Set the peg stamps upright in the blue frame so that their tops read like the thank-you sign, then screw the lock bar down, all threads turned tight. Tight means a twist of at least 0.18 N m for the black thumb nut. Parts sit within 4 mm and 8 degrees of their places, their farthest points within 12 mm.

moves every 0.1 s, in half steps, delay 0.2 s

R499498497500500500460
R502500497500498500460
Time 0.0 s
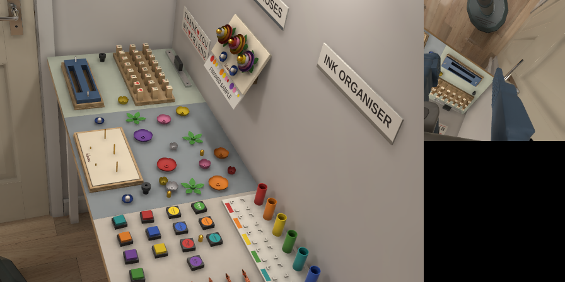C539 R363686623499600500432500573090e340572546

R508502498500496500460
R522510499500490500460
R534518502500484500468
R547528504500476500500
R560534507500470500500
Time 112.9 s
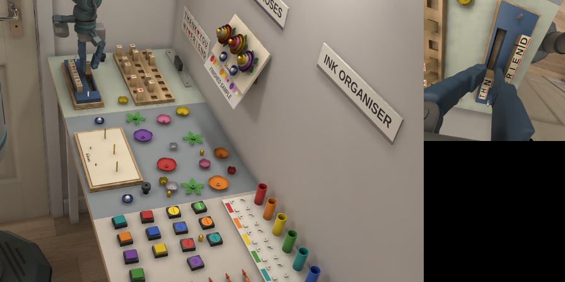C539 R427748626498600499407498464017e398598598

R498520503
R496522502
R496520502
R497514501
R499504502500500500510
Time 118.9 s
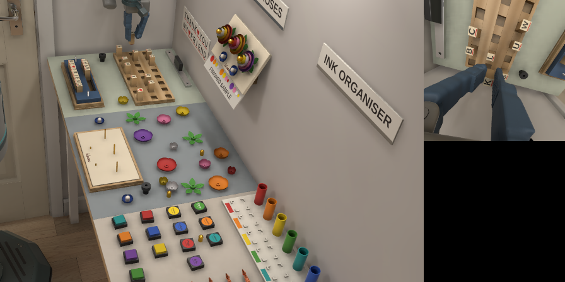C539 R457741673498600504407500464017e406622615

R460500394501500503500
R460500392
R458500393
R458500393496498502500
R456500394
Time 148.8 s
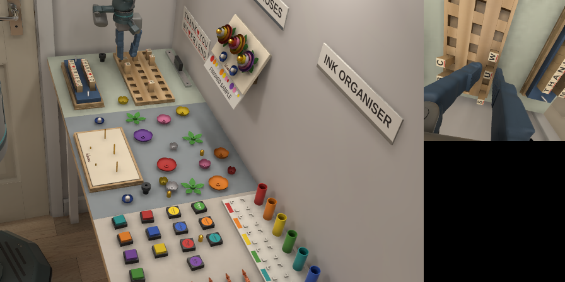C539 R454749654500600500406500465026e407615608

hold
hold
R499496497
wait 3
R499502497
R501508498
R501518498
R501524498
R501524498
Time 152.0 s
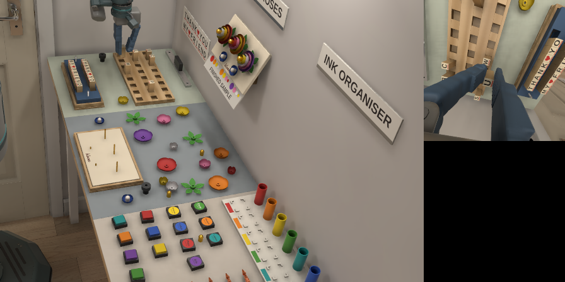C539 R453740645500600500406500465017e404607603

R474502387499500502500
R474500387
R466500393499498502500
R454500407
R448504436
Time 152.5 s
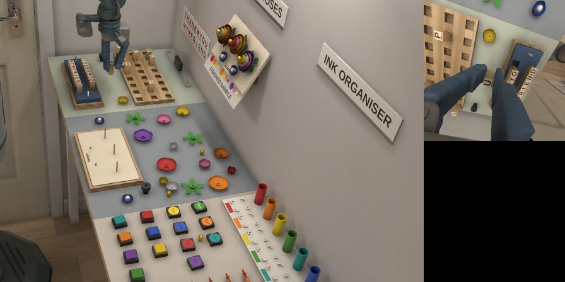C539 R446741616499600501407499464017e404598589

R451510465
R464522489
R480530502499500502500
R492526505
R496514502
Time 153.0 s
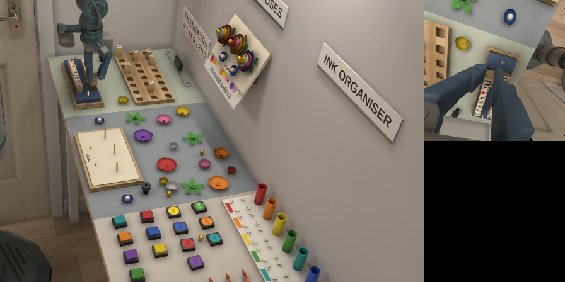C539 R435745605499600500407499463017e403594584

hold
R498500499
hold
hold
hold
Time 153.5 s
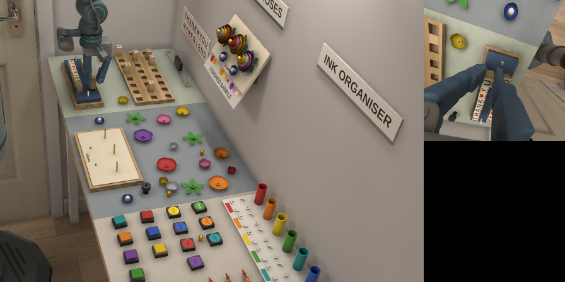C539 R435748605498600500407498464017e405596586

hold
hold
hold
R497498501
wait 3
R497504501
R497510501
R497516501
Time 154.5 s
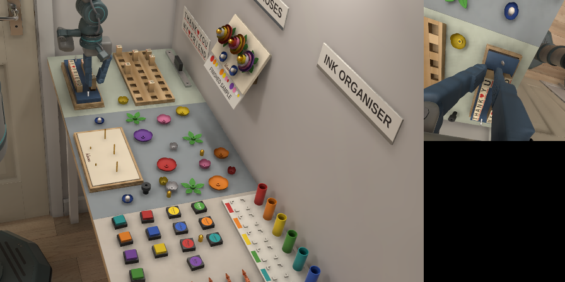C539 R435748606498600500407498464017e405597586

R497520501
R497522498
R498520499
R498512499
R498504499500500500510
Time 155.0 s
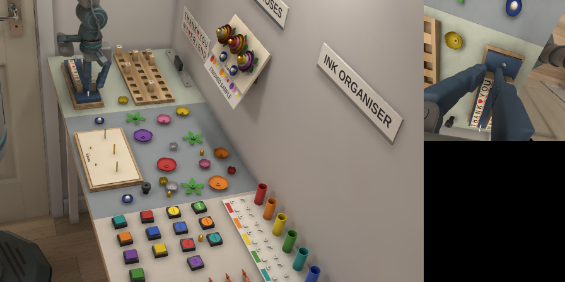C539 R435754606498600500407498464017e408600588

R497500498500500500509
hold
hold
hold
hold
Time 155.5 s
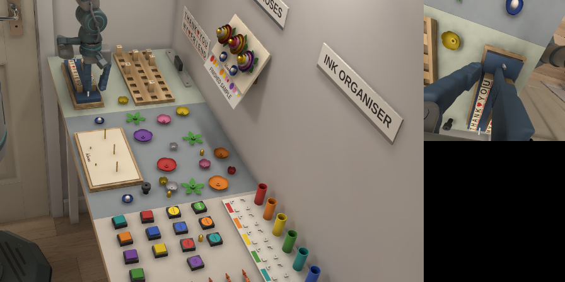C539 R435755606498600500407498464026e409601589

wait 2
R498486499
R497474501
R505460508
R517456518501500498500
R539468539500500496500
R558486558502500494500
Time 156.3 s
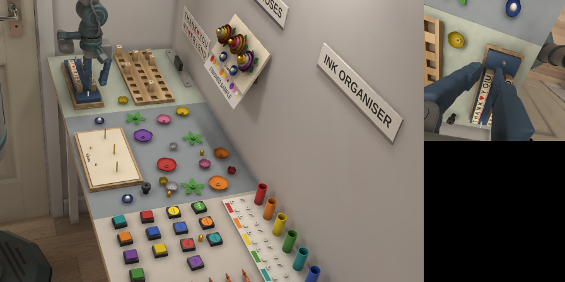C539 R435750607498600500407498464026e406598588

R575496573503500492500
R581498577503502492500
R582498580504502490500
R583498583504500490500
R584496581505500492500
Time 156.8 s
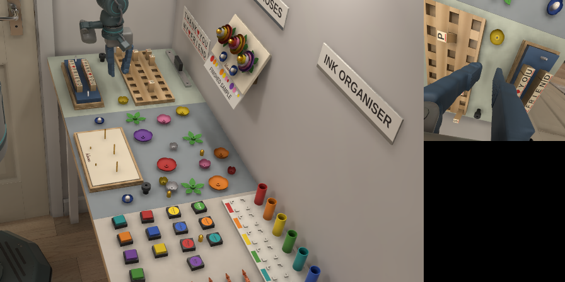C539 R453747623504600501407504464026e407602592

R584496581505500492500
R584498581505502489500
R583498583505502489500
R583498583505500489500
R584498581504500490500
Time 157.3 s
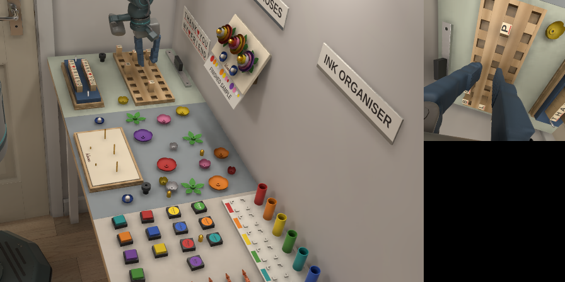C539 R475747645511599504407512465026e413615600

R580498576504500490500
R572498569505500492500
R552506552504500493500
R534512533503502495500
R515512514
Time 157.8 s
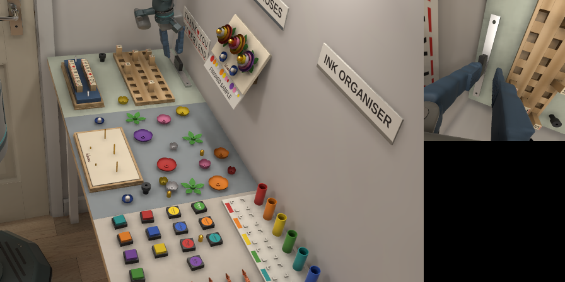C539 R496747665517598507408519466026e420634608

R505508503502500497500
R499504497
hold
hold
hold
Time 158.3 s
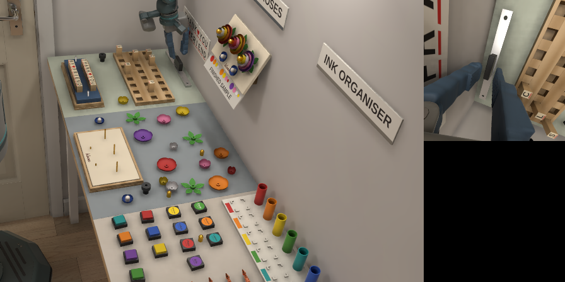C539 R499750668519598507408521466026e421641611

hold
R501504498
R504510498
R504520498
R503526499
R501532498
R501530498
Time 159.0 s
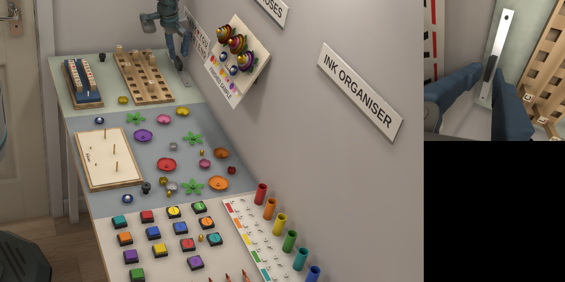C539 R500752668519598507408521466025e422643611

R501518498
R500508500
R500506500499500502476
hold
hold
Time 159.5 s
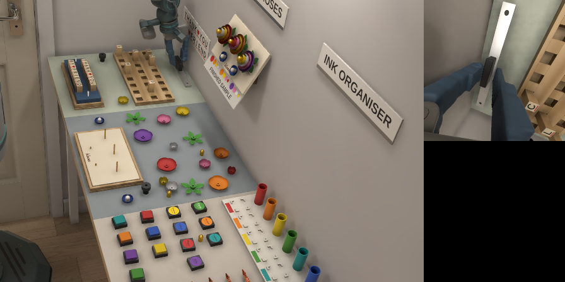C539 R500757668520598508408522466024e423647611

hold
R493514493499500502500
hold
hold
hold
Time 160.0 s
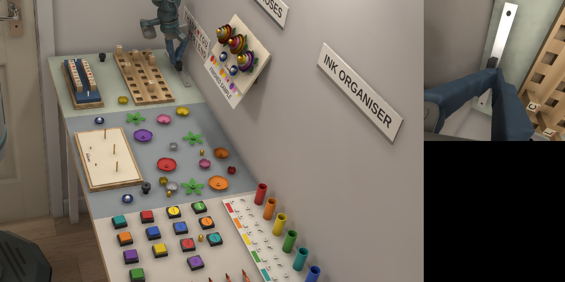C539 R501757668520598508408522466000e423648611

R495508497499500502526
hold
hold
hold
R498514496
hold
